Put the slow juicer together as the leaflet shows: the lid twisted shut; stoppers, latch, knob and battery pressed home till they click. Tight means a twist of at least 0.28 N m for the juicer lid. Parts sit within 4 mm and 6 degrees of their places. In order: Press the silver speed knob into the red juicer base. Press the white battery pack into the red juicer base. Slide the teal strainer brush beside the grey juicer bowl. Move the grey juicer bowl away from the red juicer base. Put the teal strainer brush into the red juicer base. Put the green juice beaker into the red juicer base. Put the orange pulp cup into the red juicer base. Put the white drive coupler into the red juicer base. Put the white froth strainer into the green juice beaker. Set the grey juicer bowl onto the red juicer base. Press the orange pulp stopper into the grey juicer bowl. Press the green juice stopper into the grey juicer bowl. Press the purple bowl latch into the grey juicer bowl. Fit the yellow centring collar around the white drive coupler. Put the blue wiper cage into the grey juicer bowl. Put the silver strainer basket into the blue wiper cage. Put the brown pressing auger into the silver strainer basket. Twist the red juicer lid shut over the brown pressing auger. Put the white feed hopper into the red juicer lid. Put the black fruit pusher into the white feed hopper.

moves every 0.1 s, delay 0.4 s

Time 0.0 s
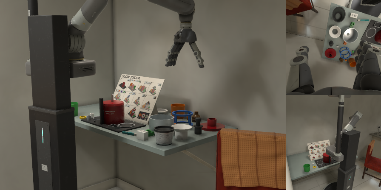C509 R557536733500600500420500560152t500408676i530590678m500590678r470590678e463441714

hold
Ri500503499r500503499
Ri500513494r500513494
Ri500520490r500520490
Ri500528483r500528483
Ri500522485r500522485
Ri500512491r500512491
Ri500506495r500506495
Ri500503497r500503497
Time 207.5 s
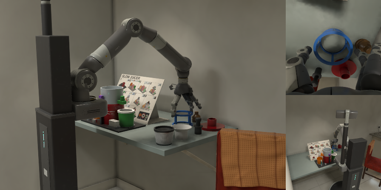C509 R560615802500600500573500569138t500418675i530622659m500580678r470625657e487491765

Ri500503497m500494500
Rt500496501m500496501r500499501
Rt500500502i500501499m500488502r500495504
Rt500506502i500497503m500481502r500493506
Rt500510502i500493505r500493506
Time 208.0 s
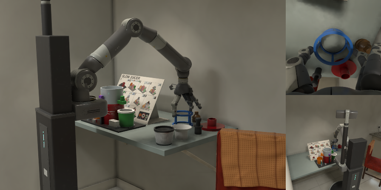C509 R560615802500600500573500569121t500427675i530621660m500571678r470625657e487491765

Rt500515501i500492506m500483500r500492506
Ri500492506r500492506
Ri500492505m500483500r500492506
Rt500512502i500493505m500481501r500492505
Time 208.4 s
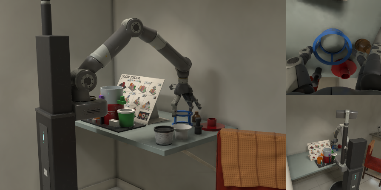C509 R560615802500600500573500569120t500423676i530619662m500567679r470621660e487491765

Rm500480501r500492505
R500498500i500496502r500492505
R500489500i500501499r500492505
R500477500
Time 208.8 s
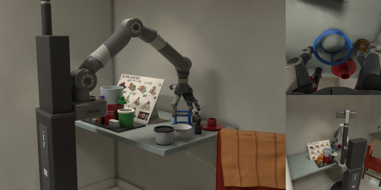C509 R560615802500600500573500569119t500426676i530610669m500569678r470612667e487491765

R500463500i500498501r500497501
R500454500
R500449500r500499500
R499449500i500497502r500497501
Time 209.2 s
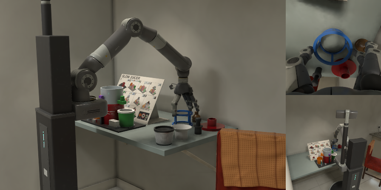C509 R560613802500600500573500569119t500425676i530604672m500568678r470602673e487490764

R496449500
R492451499r500496501
R481455497i500500499r500498501
R469463496
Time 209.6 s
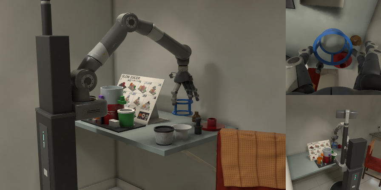C509 R560594802500600500573500569119t500425676i530603673m500568678r470599675e480483761

R460471496i500500499
R454479496i500496502
R451484496i500494503
R450485495
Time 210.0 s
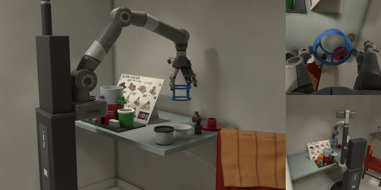C509 R556573801500600500573499569119t500425676i530601674m500568678r470595676e472476757

R451484495
R451484496
R451485496
R450486496
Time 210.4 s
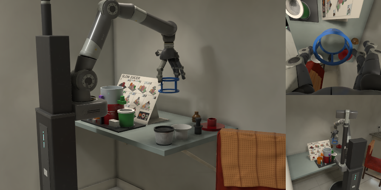C509 R537562799501600500573499569119t500425676i530598675m500568678r470595676e455466749

R450487499
R449489503
R449492507
R450495511
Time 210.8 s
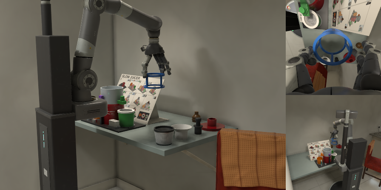C509 R515555797501600500573499569119t500425676i530595676m500568678r470595676e439461739

R451498515
R452500519
R453502522
R454503523
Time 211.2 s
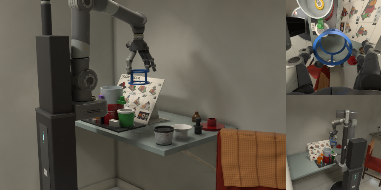C509 R493550797501600500573499569119t500425676i530595676m500568678r470595676e425459728

R457505523
R461507521
R474512514
R488516506
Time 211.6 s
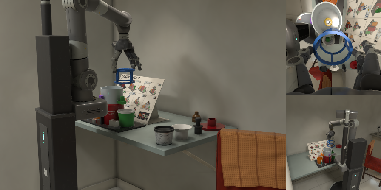C509 R471550805501600500573500568119t500425676i530595676m500568678r470595676e419459724

R496511502
hold
hold
hold
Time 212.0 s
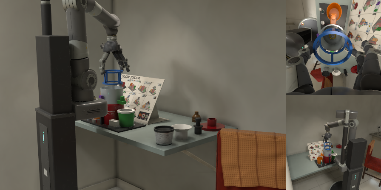C509 R455554813501600499573500569119t500425676i530595676m500568678r470595676e419459725

hold
hold
R501504499
R501509499
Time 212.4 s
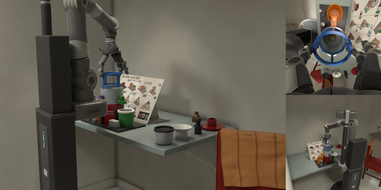C509 R454556814500600500573500569119t500425676i530595676m500568678r470595676e420459726

R500511500
R499511500
R500514500
R501518500
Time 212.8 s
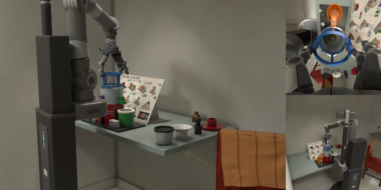C509 R454557814500600500573500569119t500425676i530595676m500568678r470595676e420459726

R501519500
R500519500
R500517499
R500514500501500500500
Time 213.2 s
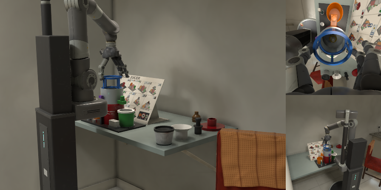C509 R454563814500600500573500569119t500425676i530595676m500568678r470595676e421459727

R500511500
R500508500
hold
hold
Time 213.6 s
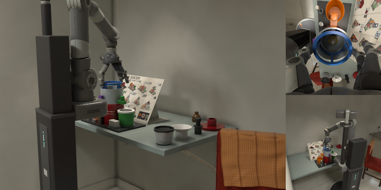C509 R454571814500600500573500569119t500425676i530595676m500568678r470595676e423459731

hold
R500500500t500506501m500490501
Rt500499500m500500501
Rt500498500m500501500
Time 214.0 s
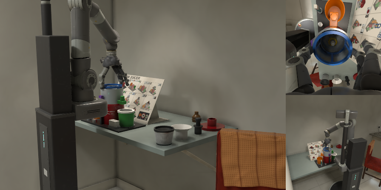C509 R454575814500600500573500569119t500425676i530595676m500568678r470595676e424459732

Rt500497500m500502500
Rt500496501m500503500
Rm500503500
Rt500498500i500510495m500508500r500510495
Ri500517491r500519490
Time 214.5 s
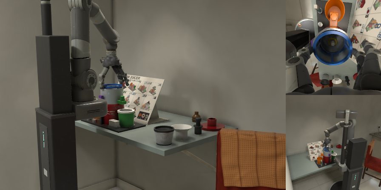C509 R454575814500600500573500569123t500423676i530595676m500570678r470595676e424459732

Rt500500499i500522486r500520489
Ri500518487r500515490
hold
Rt500499500i500507494r500505496
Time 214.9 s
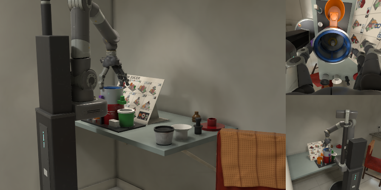C509 R454575814500600500573500569132t500420677i530600674m500576678r470600674e424459732

Ri500504496r500505496
R502496497500501500500r500505495
R505489492500502500500r500505495
R512490482500505500500t500505500i500501499m500496500
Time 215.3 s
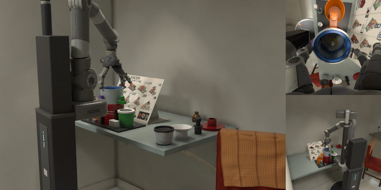C509 R454575814500600500573500569135t500420676i530621660m500578678r470618663e424459732

R521501471500508500500
R526511463499511500500i500501500m500496500
R528513460499511500500m500496500
R528513459500511500500t500502500m500496500
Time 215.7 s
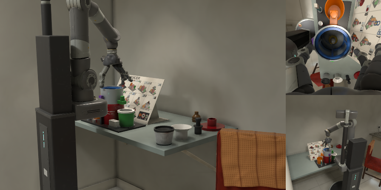C509 R456572812500600501574499567136t500419676i530624657m500578678r470620661e423459730

R528513459500512500500m500496500
R528514459499512499500t500503500
R529514460499511499500t500503500
R529513460499511499500t500502500i500499501m500495500r500504496
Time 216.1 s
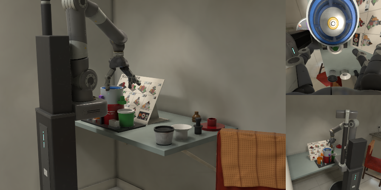C509 R468576795500600500584500554125t500424676i530626656m500573678r470620661e419459724

R529513459499512500500i500499500m500499500r500505495
R529513459499512499500t500502500m500495501r500505496
R529514459499512499500t500501500i500501499m500502500r500503497
R528514459499511499500t500500499i500503497r500503497
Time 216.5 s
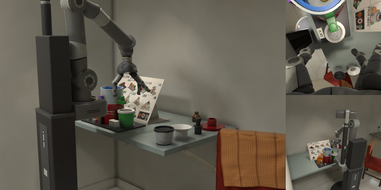C509 R480582777499600501593500538119t500427676i530625657m500570678r470620661e418459722

R529513459499511499500i500503497r500505496
R529513459499512499500i500505496r500505496
R529514460499512500500
R529514460499511500500i500505496r500504497
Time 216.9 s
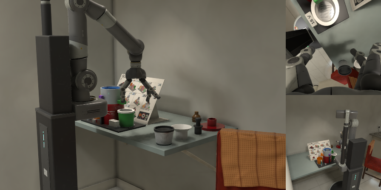C509 R493588759499600501598500520115t500428677i530621661m500567679r470620661e422459725

R529513459499511499500i500504497
R529513459499512499500i500501498
R530513460499512499500
R529514461499511499500i500501499
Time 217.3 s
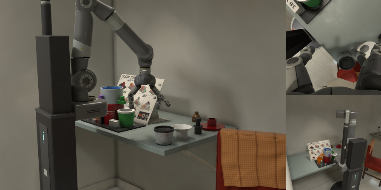C509 R506594742499600501600501503118t500428676i530623659m500569678r470623658e432459729

R527513461499510499500i500505496
R523510467500509499500i500505496
R518508476500507499500i500502498
R510505486499504499500
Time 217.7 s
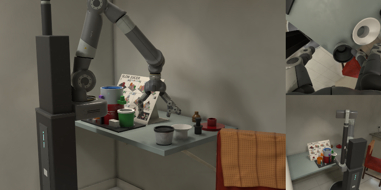C509 R519600724499600500599501484118t500428676i530621661m500569678r470624658e447462732

R504502495i500501499
hold
R500500500500500500500
R500500500
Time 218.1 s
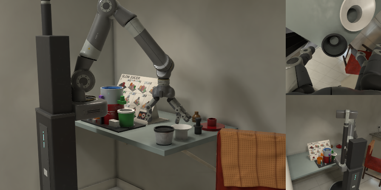C509 R528605711499600500596501473118t500428676i530624658m500569678r470624658e460466731

hold
R500504501
R499512501
R500517501
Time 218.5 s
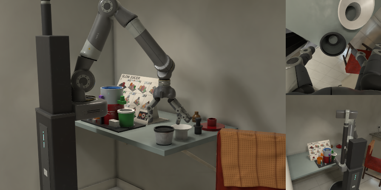C509 R529605710500600500596500472118t500428676i530623658m500569678r470624658e462466731

R500517501
R500514500
R499511499
R499507500
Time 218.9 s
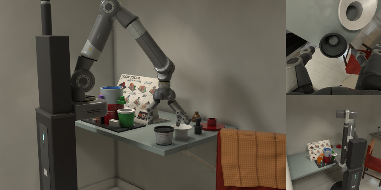C509 R529608710500600500596500472118t500428676i530623658m500569678r470624658e464467732

hold
R500500500
Rt500504500i500501499m500497500
Rt500512500m500489500
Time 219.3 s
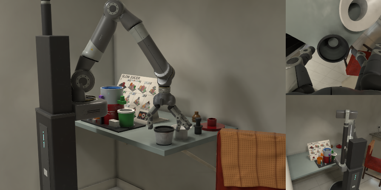C509 R529614710500600500596500472118t500428676i530623658m500569678r470624658e469469732

Rm500489500
Rt500509500m500489500
Rt500503501m500496500
Rt500496501
Rt500499501i500499501m500492500r500498502
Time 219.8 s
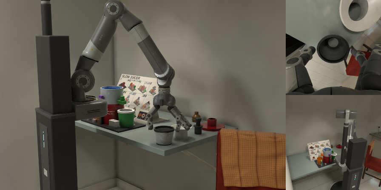C509 R529615710500600500596500472110t500432676i530623659m500566678r470624658e469470732

Rt500503501i500494505m500488500r500493506
Ri500491507r500490508
Rt500511500i500491507m500487500r500490508
Ri500492506m500487499r500492506
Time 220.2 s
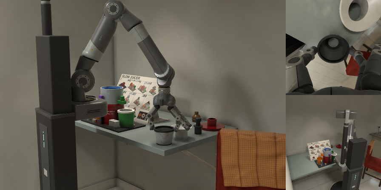C509 R529614710500600500596500472100t500436676i530623659m500560678r470624658e469470732

Ri500492505r500493505
Rt500509500i500493504m500486499r500496503
Ri500495503r500497502
Ri500493504e501501507
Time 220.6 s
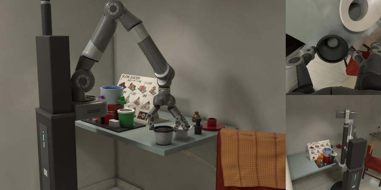C509 R529614710500600500596500472097t500435677i530615665m500556678r470615665e469470732

Re502502513
Re503502514
R500500500i500497501r500499501e503502514
Re503503514
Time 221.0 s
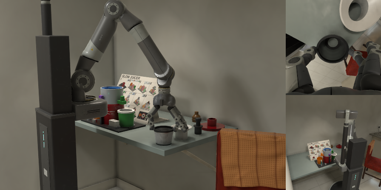C509 R529615710500600500596500472097t500436676i530606671m500557678r470609670e469470732

Ri500497501r500499500e503503515
Ri500496502r500501499e503504516
Re503505516
Re503505517
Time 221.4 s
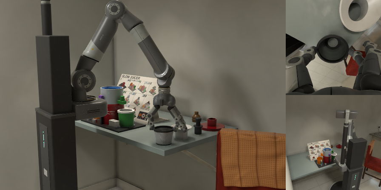C509 R529615711500600500596500472097t500436676i530600674m500556678r470608670e470471738

Re504505517
Re504506518
Re504507518
Re504508519
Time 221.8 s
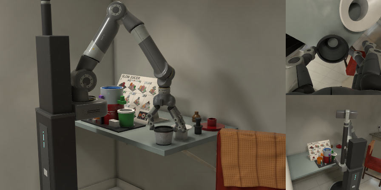C509 R529615711500600500596500472097t500436676i530596676m500556678r470603673e471472744

Re504509520
Re504510520
Re505511521
Re505512522
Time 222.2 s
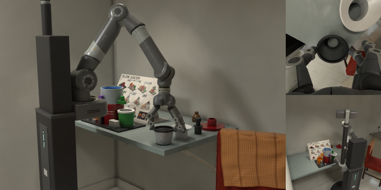C509 R529615711500600500596500472097t500436676i530595676m500556678r470603673e473475752

Re505514522
Re505515522
Re506516522
Re506517522
